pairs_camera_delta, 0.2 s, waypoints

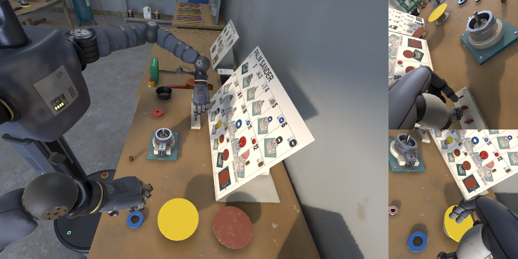R -169 194 507, -6 71 70, 78 -40 47, 60, tips 15 9 124, 24 84 126, 6 84 125, -10 40 66, -22 39 59. L 8 -79 926, -7 71 70, -1 -70 71, 3, tips 15 -34 124, 15 -60 126, 7 -44 74, -10 -40 66, -21 -39 60. Base. Camera 656, 6 -71 -70

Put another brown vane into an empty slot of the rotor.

R: position x=+0 y=+0 z=+0 rotation rx=+0.1 ry=-0.1 rz=+0.0 thumb thumb_x=+0 thumb_y=+0 thumb_z=+0 index index_x=+0 index_y=+0 index_z=+0 middle middle_x=+0 middle_y=+0 middle_z=+0 ring ring_x=+0 ring_y=+0 ring_z=+0 little little_x=+0 little_y=+0 little_z=-1 | L: position x=+1 y=+10 z=+6 rotation rx=+0.3 ry=+0.0 rz=+0.0 grip=+1 thumb thumb_x=+0 thumb_y=+0 thumb_z=+0 index index_x=+0 index_y=+0 index_z=+0 middle middle_x=+0 middle_y=+0 middle_z=+0 little little_x=+0 little_y=+0 little_z=+0 | base forward=+0 left=+0 turn_left=+0.0
